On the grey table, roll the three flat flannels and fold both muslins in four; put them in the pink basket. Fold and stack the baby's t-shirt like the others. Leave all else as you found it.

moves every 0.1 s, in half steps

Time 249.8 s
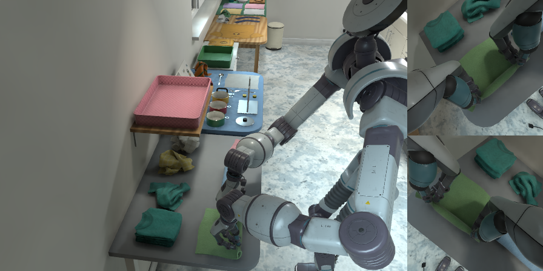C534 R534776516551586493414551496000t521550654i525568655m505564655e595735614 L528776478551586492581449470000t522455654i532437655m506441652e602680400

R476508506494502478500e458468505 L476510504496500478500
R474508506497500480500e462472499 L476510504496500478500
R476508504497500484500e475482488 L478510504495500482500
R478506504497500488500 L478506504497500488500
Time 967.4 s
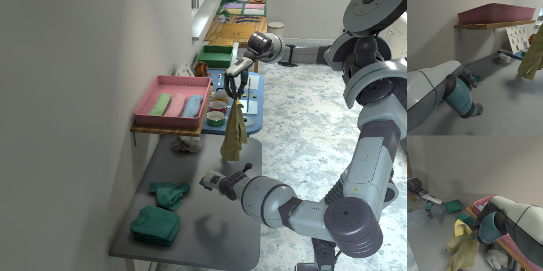C534 R535677598499597477407490466000t521544654i530563655m505562655e616675711 L515749524518586547586509450050t521477653i530407654m506407654e593668401

R488448441492500501500 L502498442515502487500e525472478
R490448441492500501500e427494463 L502494444515502487500e527486482
R490450439494498500500e427490461 L504496446515502487500e533496484
R490452437494498500500 L504494448517502487500
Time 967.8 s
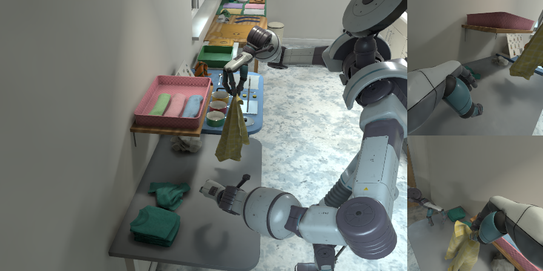C534 R533667585499596472407489466000t521544654i530563655m505562655e601675703 L516747513526579556586507450050t521477653i530407654m506407654e598664397

R489456435494500502500 L505494450519500485500
R489458433492500503500 L505494450521500483500
R491460430494498502500 L503492452521498483500
R489462429494498502500 L503492452521498483500
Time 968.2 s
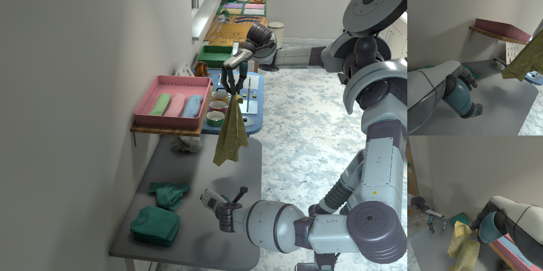C534 R531658571498595468407486465000t521544654i530563655m505562655e587673693 L517745504534567566587504451050t521477653i530407654m506407654e604665394

R489464427494500504500 L505492454521498483500
R489464429494500504500 L507492453523498482500
R491464428 L505492454523498482500
R491466432496498502500 L505492458519498485500
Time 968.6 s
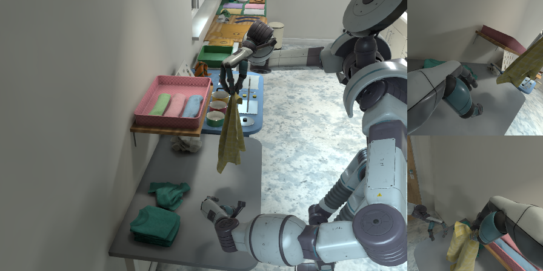C534 R528651556496594465408483466000t521544654i530563655m505562655e574671681 L518743494540552576588501453050t521477653i530407654m506407654e608667393

R495478456496500502500 L502496474513500489500
L501500490
R502500502
hold
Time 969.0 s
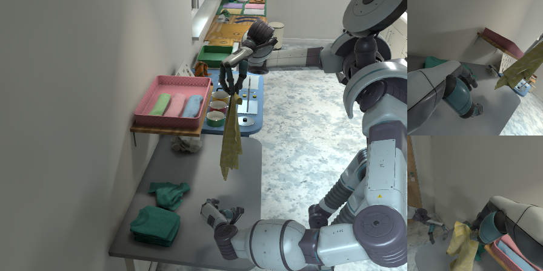C534 R528649553495593464408482466000t521544654i530563655m505562655e570669676 L518742492542547578588500453050t521477653i530407654m506407654e608668393

hold
hold
R498500496 L502502496
R498500496
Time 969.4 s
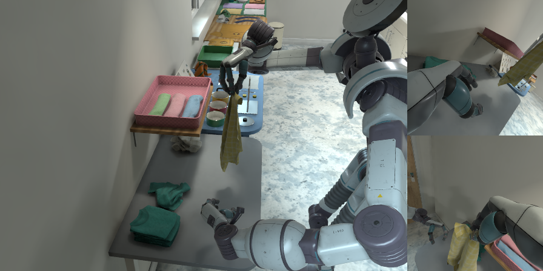C534 R528649552495593464408482466000t521544654i530563655m505562655e570670676 L519742492542547578588500453050t521477653i530407654m506407654e608667393

hold
hold
hold
hold
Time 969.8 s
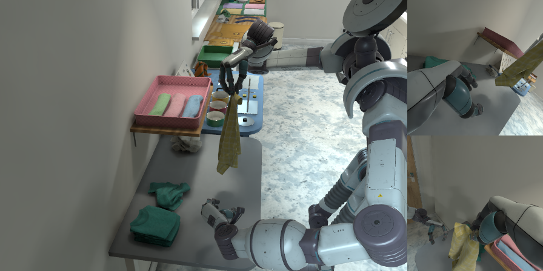C534 R528649552495593464408482466000t521544654i530563655m505562655e569669675 L519742492542547578588500453050t521477653i530407654m506407654e608667393

hold
hold
hold
hold
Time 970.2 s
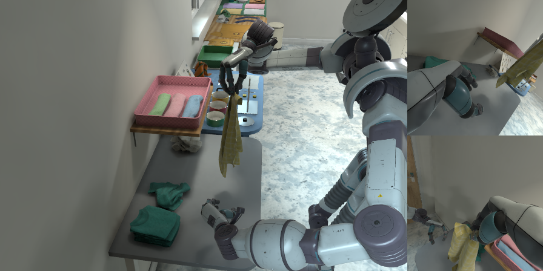C534 R528649552495593464408482466000t521544654i530563655m505562655e569669675 L519742492542547578588500453050t521477653i530407654m506407654e608667393

hold
hold
hold
hold
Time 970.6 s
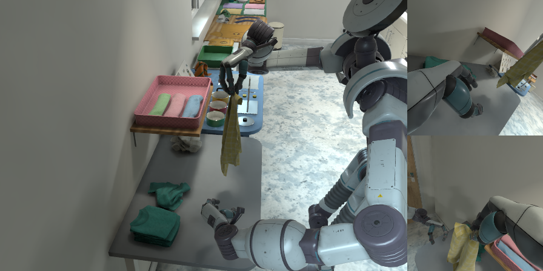C534 R528649552495593464408482466000t521544654i530563655m505562655e569669675 L519742492542547578588500453050t521477653i530407654m506407654e608667393

hold
hold
hold
hold
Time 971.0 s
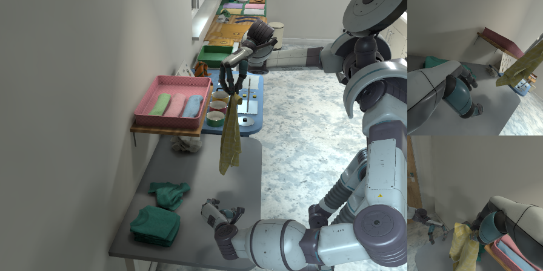C534 R528649552495593464408482466000t521544654i530563655m505562655e569669675 L519742492542547578588500453050t521477653i530407654m506407654e608667393

hold
hold
hold
hold
